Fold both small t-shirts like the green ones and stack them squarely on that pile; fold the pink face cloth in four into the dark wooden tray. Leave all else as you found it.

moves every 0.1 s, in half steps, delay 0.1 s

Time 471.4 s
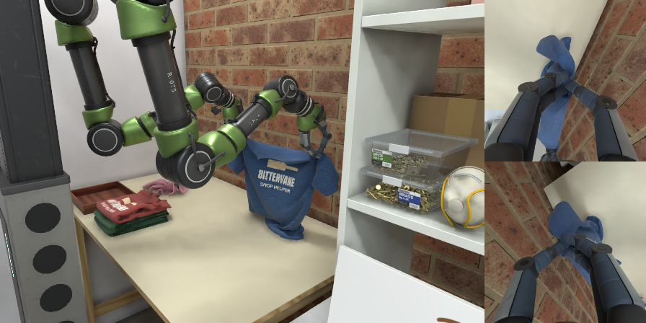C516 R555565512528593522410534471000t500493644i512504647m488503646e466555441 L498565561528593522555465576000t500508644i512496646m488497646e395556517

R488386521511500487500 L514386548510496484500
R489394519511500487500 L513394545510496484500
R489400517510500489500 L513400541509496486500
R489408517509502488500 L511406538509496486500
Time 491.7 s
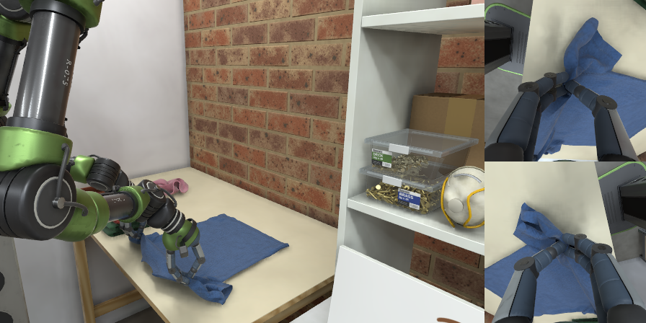C516 R462632449507600505405508468000t500493644i512504647m488503646e422546363 L414632508507600505559492580000t500508644i512497646m488497646e320546494

hold
hold
hold
hold
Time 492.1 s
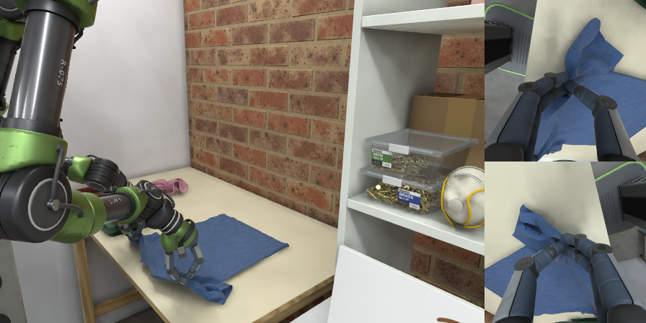C516 R461632448507600505405509468000t500493644i512504647m488503646e422546362 L414632507507600505559492580000t500508644i512497646m488497646e320546494

hold
hold
hold
hold
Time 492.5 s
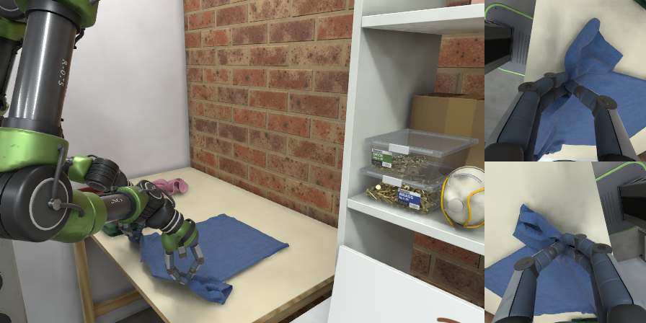C516 R461632448507600505405509468000t500493644i512504647m488503646e422546362 L414632507507600505559492580000t500508644i512497646m488497646e320546494

hold
hold
hold
hold
hold
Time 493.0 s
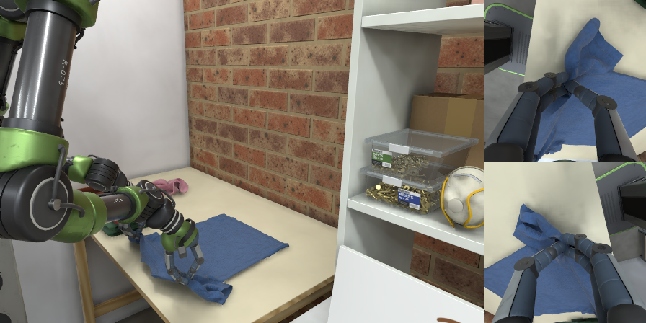C516 R461632449507600505405509468000t500493644i512504647m488503646e422546362 L414632507507600505559492580000t500508644i512497646m488497646e320546494

hold
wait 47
R499512497499502502500 L498512499499500502500
R497524497499502504500 L497524497497502503500
R495534496498504506500 L495534496
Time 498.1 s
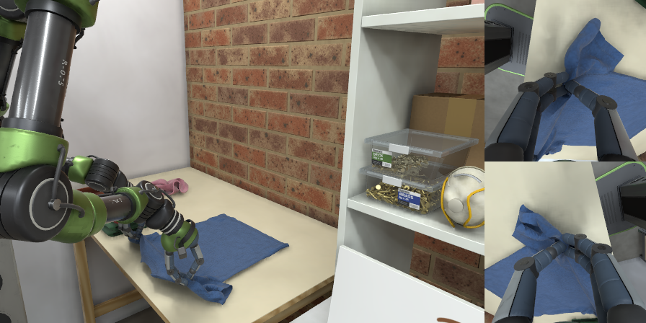C516 R461633448507600505405508469000t500493644i512504647m488503646e422546362 L414633507506600505559492580000t500508644i512497646m488498646e320546494

R496538494496504505500 L493538495496502505500
R496538494496504505500 L492538497496502505500
R494536493496504505500 L492536497496502505500
R495526496 L494526498
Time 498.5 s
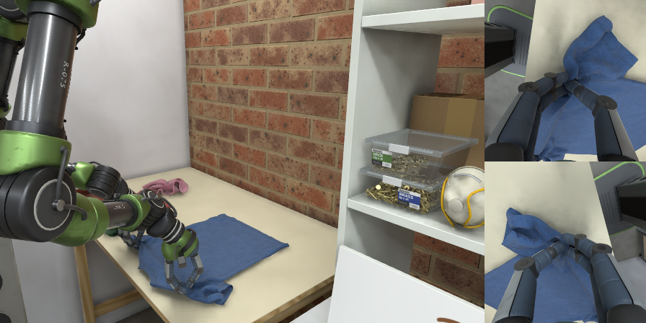C516 R461639447504600503404505471000t500493644i512504647m488503646e422547365 L413639507504600503560495580000t500508644i512497646m488498646e322547493

hold
hold
hold
hold
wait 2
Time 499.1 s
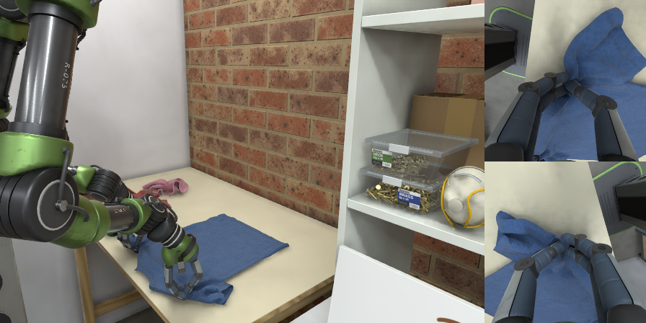C516 R460641447503600502404503472000t500493644i512504647m488503646e422548366 L412641506503600502561497579000t500508644i512497646m488498646e323548492

hold
Rt500526484i500478487m500481489 Lt500474484i500520488m500521488
Rt500511493i500492494m500495495 L499500497t500489493i500506495m500506495
Rt500493500i500509499m500511500 Lt500506500i500490500m500489500
Rt500486501i500515500m500516501 Lt500513501i500484501m500483501
Rt500483502i500517500m500517501 L499500497t500516502i500483501m500482501
Rt500488502i500512501m500511501 L497500497t500511502i500489501m500488501
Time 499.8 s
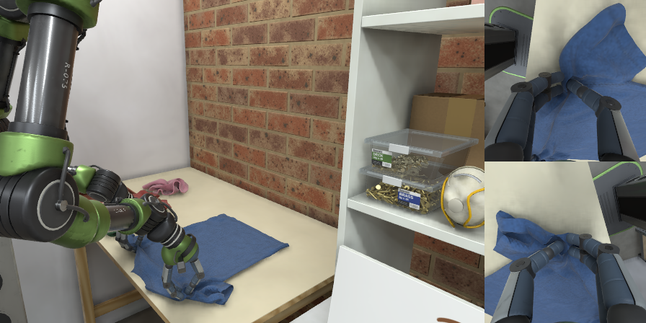C516 R460641447503600502404503472011t500485644i512513646m488514646e422548366 L412641506503600502561497579011t500515645i512487646m488487646e323548493

R498500499t500496501i500504501m500504501 Lt500504500i500496500m500495500
Lm500499500
Rt500503499i500498499m500498499 L499500497t500499500m500501500
Rt500508497i500494498m500494498
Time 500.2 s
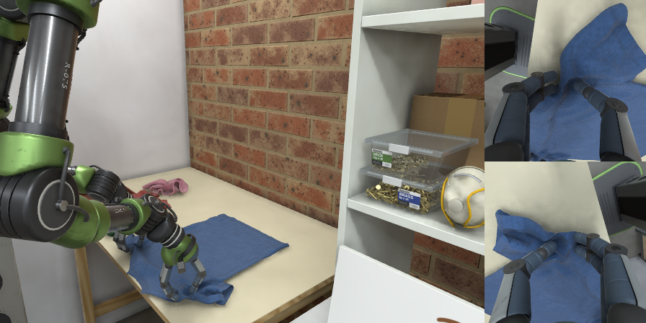C516 R460641447503600502404503472025t500478646i512521647m488521647e422548366 L412641506503600502561497579026t500522645i512480646m488479647e323548493

Rt500508497i500494498m500493498 Lt500496499i500503499m500504499
Rt500505499i500497499m500496499 L498500499t500492497i500506498m500506498
Rt500495502i500503501m500503501 Lm500506498
Lt500503501i500498501m500498501
